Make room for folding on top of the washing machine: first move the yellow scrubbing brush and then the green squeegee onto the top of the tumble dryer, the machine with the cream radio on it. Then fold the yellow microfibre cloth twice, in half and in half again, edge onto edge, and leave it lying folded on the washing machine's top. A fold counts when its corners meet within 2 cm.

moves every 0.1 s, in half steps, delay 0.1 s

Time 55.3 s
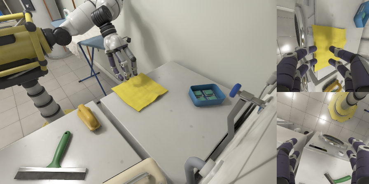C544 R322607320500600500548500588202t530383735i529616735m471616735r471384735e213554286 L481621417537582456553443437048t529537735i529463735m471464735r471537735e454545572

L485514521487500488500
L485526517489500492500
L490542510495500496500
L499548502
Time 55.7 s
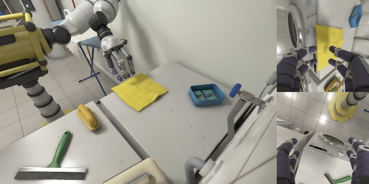C544 R322607320500600500548500588202t530383735i529616735m471616735r471384735e213554286 L478623421543573448547432444048t529537735i529463735m471464735r471537735e448547582

L506544492500500500500
L513530485
L520512480498500499500
L520502475
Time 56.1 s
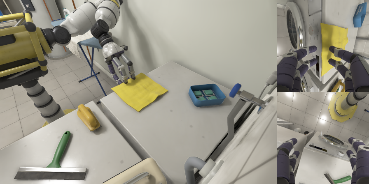C544 R322607320500600500548500588202t530383735i529616735m471616735r471384735e213554286 L479632419544572447546431445048t529537735i529463735m471464735r471537735e451552580

L519498477498500499500
L515498483497500498500
hold
L501500498
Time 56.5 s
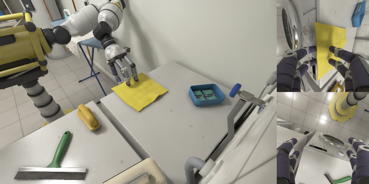C544 R322607320500600500548500588202t530383735i529616735m471616735r471384735e214554287 L483632415544571445545430445048t529537735i529463735m471464735r471537735e456557577

hold
hold
Le496484495
Le489460492
